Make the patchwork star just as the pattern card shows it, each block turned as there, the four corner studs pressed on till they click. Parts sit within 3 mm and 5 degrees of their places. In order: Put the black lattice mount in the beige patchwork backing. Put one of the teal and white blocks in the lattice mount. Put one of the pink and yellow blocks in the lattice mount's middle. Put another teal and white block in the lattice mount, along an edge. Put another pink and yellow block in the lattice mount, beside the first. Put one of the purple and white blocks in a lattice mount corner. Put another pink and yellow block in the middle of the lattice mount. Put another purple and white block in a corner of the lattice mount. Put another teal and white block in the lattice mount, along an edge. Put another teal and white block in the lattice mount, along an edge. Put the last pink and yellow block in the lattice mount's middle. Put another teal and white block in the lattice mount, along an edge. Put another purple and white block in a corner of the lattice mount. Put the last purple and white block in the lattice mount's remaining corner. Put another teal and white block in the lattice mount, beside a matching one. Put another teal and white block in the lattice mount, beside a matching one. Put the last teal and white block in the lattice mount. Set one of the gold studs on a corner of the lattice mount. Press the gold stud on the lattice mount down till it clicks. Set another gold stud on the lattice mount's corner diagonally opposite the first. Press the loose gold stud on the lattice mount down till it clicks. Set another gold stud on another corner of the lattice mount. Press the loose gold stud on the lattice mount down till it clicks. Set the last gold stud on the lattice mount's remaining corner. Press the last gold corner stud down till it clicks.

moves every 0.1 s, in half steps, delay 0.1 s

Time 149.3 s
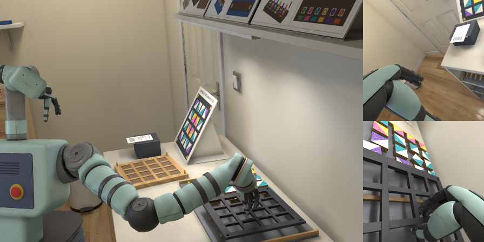C517 R540666550500600500552500586019t513525604i518554605m504560605e465643505 L364611657499600500477500403081t513510603i518411604m503410605e284561639

R434474579t502521492i499486495
R425482591502496501500t502521492m500492498
R421486595
R419490595501496503500
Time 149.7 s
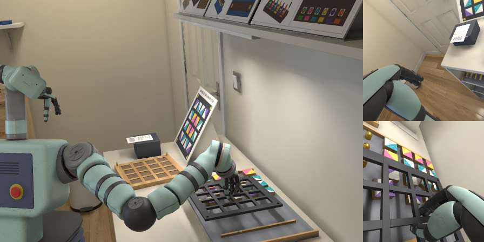C517 R525663570501600500550500587018t514526604i516553605m504560605e463640502 L364612657499600500477500403081t513510603i518411604m503410605e284561639

R419492595e517490511
R420494597502496501500
R420494597
R418494597502496501500
